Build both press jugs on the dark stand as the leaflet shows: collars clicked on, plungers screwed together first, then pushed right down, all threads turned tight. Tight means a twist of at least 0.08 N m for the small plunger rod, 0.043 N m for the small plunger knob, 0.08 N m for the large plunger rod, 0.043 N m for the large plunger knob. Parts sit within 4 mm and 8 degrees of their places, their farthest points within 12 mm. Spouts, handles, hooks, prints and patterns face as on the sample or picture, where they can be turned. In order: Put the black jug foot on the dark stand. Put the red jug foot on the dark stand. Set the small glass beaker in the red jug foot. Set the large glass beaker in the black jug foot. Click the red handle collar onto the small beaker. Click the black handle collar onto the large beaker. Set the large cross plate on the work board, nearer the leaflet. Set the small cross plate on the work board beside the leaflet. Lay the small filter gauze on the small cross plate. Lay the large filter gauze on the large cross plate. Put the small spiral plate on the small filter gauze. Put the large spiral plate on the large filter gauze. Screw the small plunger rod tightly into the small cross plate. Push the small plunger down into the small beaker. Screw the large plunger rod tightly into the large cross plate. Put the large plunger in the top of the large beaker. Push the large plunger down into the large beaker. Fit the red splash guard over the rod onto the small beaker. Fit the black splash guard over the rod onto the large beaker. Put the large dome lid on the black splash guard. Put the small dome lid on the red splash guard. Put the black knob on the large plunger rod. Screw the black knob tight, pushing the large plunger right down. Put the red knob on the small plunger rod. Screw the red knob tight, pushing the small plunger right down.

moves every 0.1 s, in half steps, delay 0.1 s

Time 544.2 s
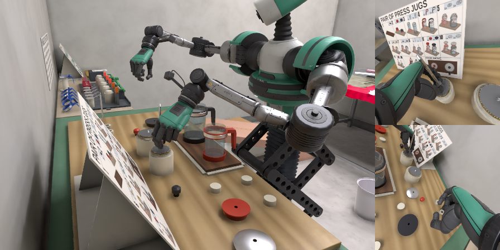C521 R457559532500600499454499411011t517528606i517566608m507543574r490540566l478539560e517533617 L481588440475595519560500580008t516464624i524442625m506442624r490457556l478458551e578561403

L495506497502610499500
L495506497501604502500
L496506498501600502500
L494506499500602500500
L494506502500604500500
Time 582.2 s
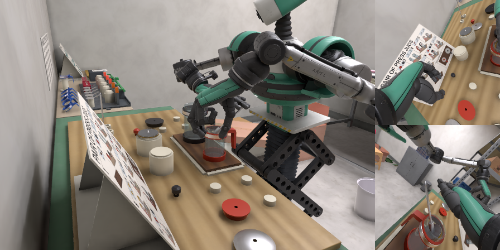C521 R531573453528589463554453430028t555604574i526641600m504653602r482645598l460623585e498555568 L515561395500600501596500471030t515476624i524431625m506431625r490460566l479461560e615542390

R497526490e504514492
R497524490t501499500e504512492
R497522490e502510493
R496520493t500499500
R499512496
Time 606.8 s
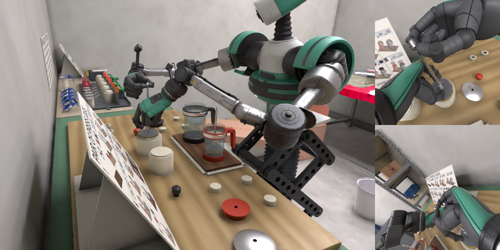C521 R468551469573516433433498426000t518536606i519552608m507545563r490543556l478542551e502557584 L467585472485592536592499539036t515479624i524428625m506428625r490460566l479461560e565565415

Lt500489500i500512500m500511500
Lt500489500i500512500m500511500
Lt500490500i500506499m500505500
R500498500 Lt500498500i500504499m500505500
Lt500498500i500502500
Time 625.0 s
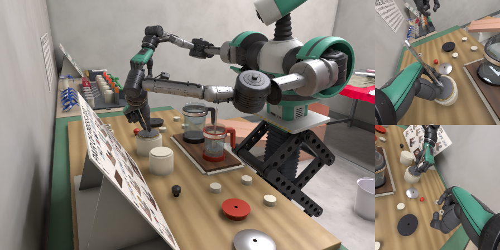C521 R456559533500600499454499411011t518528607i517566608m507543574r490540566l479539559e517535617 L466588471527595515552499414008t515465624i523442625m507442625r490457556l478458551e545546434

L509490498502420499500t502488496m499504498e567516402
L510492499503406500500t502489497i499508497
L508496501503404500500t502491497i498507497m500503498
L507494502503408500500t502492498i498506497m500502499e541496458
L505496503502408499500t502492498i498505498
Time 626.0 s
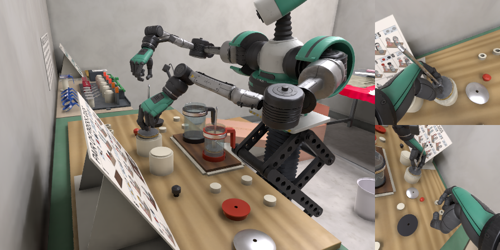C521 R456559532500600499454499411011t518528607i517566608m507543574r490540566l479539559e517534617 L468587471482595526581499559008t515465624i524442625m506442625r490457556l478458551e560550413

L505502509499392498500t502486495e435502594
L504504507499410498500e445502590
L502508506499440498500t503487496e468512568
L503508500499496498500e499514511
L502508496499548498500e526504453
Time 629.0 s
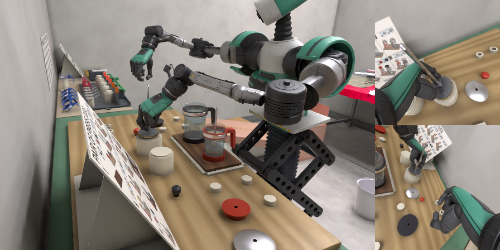C521 R456559532500600499454499411011t518528607i517566608m507543574r490540566l479539559e517535617 L468587471481595525579499562008t515465624i524442625m507442625r490457556l478458551e558546414

L504500507500390500500m499503499e432500591
L504504507499404498500t502491497i498507497
L502508506499426498500
L503510503499478498500m500502499
L502508499499534498500t503489497i498508498m500503499
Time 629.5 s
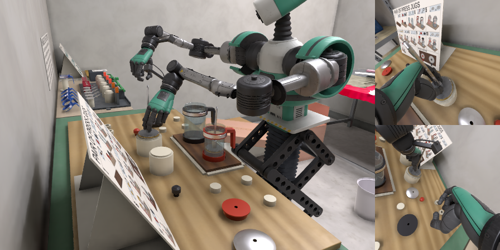C521 R456559532500600499454499411011t518528607i517566608m507543574r490540566l479539559e517535617 L468588472469595506520500598008t515465624i524442625m506442625r490457556l478458551e547548431

L502506493500576497500t502486496i498510497m500504498
L498506491500600497500t502484495i498511496m500505498
L495506491500610497500t500485495m500504498
L494504492499612498500t500487496i499509496m500503499e560496432
L493504495500606500500t500488496i499508497m500502499e544494453
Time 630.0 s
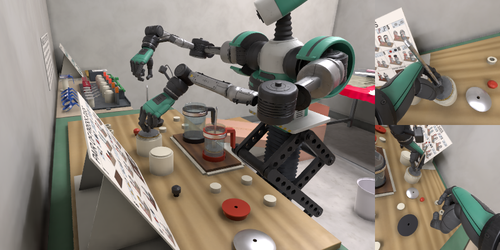C521 R457559532500600499454499411011t518528607i517566608m507543574r490540566l479539559e517535617 L468588471483595526583499556008t516465624i523442625m506443625r490457556l478458551e557548415

L495504497500600500500t500489496e525496474
L494504499500594500500
L496504501501592502500t500489496i498509497m500503499
L496504501503590500500t500486495i498510496m500504498
L494506502502594499500t501484495i497511496m500505498
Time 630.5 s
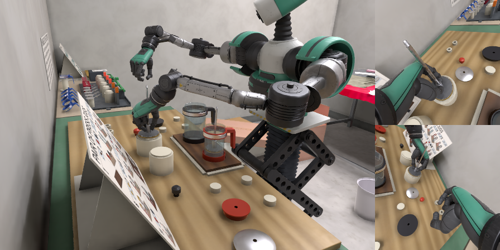C521 R456559532500600499454499411011t518528607i517566608m507543574r490540566l479539559e517535617 L467588471509595529596499473008t516465624i524442625m506442625r490457556l478458551e562548410

L495506504500600500500m500506498
L495506504501592502500t501483494i497512496
L497508503503576500500t501484494e436470598
L498508501503548500500t500485495i498511496m500505498
L500506500500522500500t500486495i499510496m500504498
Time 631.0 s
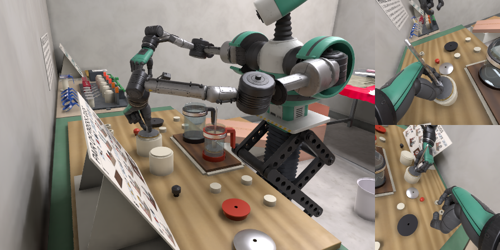C521 R456559532500600499454499411011t518528607i517566608m507543574r490540566l479539559e517535617 L467588471527595515551499414008t516465624i523442625m506442625r490457556l478458551e547546430

L500506500500506500500t500487496m500503499
Lt500488496i498509496
Li498509497
L502500499500482500500
L503494497500458500500t500487496
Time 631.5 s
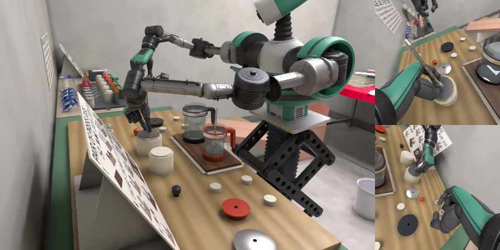C521 R456559532500600499454499411011t518528607i517566608m507543574r490540566l479539559e517535617 L467588471528595514548499412008t515465624i524442625m506442625r490457556l478458551e544544435

L506492498500434500500t501487496
L507492496501414502500
L509492498501406502500t503490497i498508497e566488416
L507494502503410500500t503491498i498507497m500503499
L505496503503414500500t503492498e531482466
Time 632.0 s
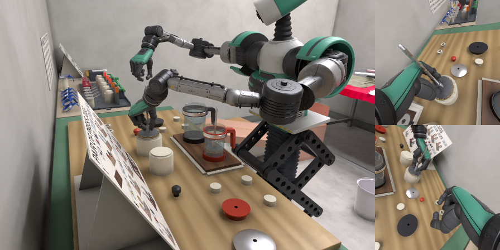C521 R456559532500600499454499411011t518528607i517566608m507543574r490540566l479539559e517535617 L467587471512595528593499463008t514465624i524443625m506441625r490457556l478458551e559547413

L504498502503414500500i498506498
L504496502500410500500t502492498m500502499
L507498502500406500500t502493498i499505498
L507498505500402500500
L504498505500400500500t502494498i499505498
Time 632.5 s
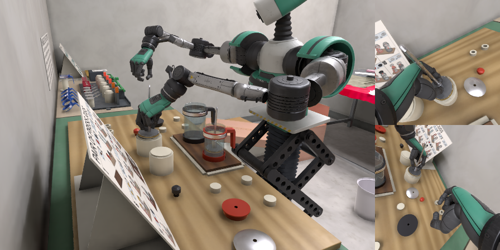C521 R456559532500600499454499411011t518528607i517566608m507543574r490540566l479539559e517534617 L468587471487595528591500542009t515466624i524442625m506442625r490457556l478458551e562543409

L504500507500398500500e440498571
L504500507499398498500t502492498e437498587
L504500507499402498500t502490497i499506498m500503499e440506597
L504504507500416497500t502487496i498507497m500504498e454510588
L504508505500442497500i498508497e472508563
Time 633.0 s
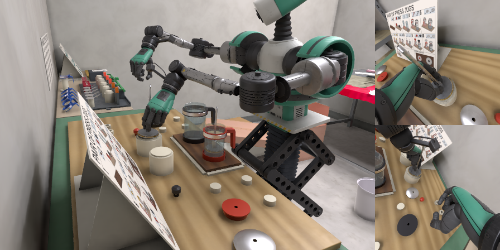C521 R456559532500600499454499411011t518528607i517566608m507543574r490540566l479539559e517534617 L468588472469595508524500597009t515466624i524442625m507442625r490457556l478458551e548544428

L503510500499496498500t502488496
L502508496499546498500
L501508492499584498500t502486496i499509497m499505499
L499508490500606497500t501485495i498510497
L497506490500614497500t500484494m500505498
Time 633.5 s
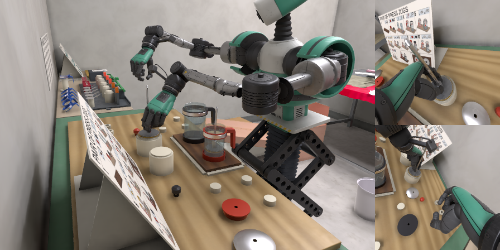C521 R457559532500600499454499411011t518528607i517566608m507543574r490540566l479539559e517535617 L468589472472595515548500587008t517465624i524442625m506443625r490457556l478458551e549545426

L494506492499614498500t500485495m500504498
L493506495500606500500t499487496i499509497m500503499e550496448
L495506497500600500500t499488496i499508497m500502499
L495506497500594500500t499489497i499507497
L494506499500590500500t500490497
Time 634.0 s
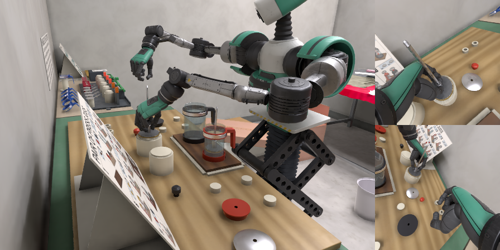C521 R457559532500600499454499411011t518528607i517566608m507543574r490540566l479539559e517534617 L468589471498595530600499510008t516465624i524442625m506442625r490457556l478458551e562544409

L496506501500588500500
L496508501503590500500t500489497
L496508501503592500500t500488496i498508497m500504499
L497506503501588502500t500487496i498509497
L497504503501578502500
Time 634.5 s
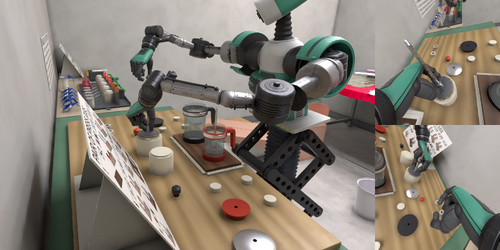C521 R456559532500600499454499411011t518528607i517566608m507543574r490540566l479539559e517534617 L467589471521595523576499435008t516465624i524442625m506442625r490457556l478458551e556548417

L498498501500536500500m500505498
L503492500500482500500
L505492496500440500500e551504424
L506492495501418502500t501489496i499507497m500503498e560494416
L507494499501412502500t501490497i499507498m500503499e556484430
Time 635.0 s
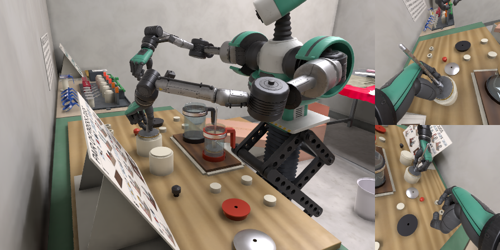C521 R456559532500600499454499411011t518528607i517566608m507543574r490540566l479539559e517535617 L467588471520595523579499438008t514465624i524442625m507442625r490457556l478458551e553547420

L505494503501414502500t501491497i499506498
L504496502502418499500e524464469
L503496500502418499500
L506498501502414499500t502492498
L507498502501410502500
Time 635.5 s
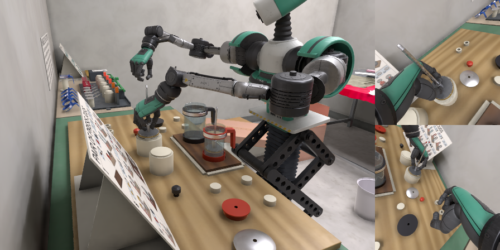C521 R456559532500600499454499411011t518528607i517566608m507543574r490540566l479539559e517535617 L468588471498595531599499511008t514465624i524442625m507441626r490457556l478458551e563541408

L507498505500400500500e463492536
L505498506500392500500e444494560
L504498507500386500500t502493498i498505498m500503499e432500583
L504500507499386498500m500502499e430506603
L504504507499400498500e440510603
